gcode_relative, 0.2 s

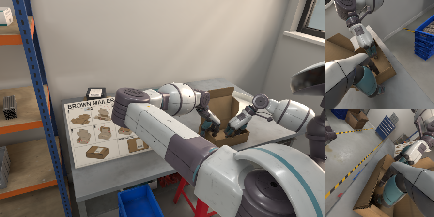R 680 -259 24, 21 1 -98, -3 100 1, 14, tips 21 34 154, 23 83 155, 8 54 93. L 691 -92 55, 0 18 -98, -3 98 18, 20, tips 21 -38 153, 21 -102 154, 9 -54 88. Base. Camera -126 542 800, 79 -35 -51, -38 -92 6

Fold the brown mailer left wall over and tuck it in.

T1 G91 G1 X0.0 Y0.0 Z0.0 A0.0 B0.0 C0.0 S12.8
T2 G91 G1 X0.9 Y-3.7 Z-0.2 A0.0 B0.0 C0.0 S17.4
M100 (base) 0.0 0.1 0.0
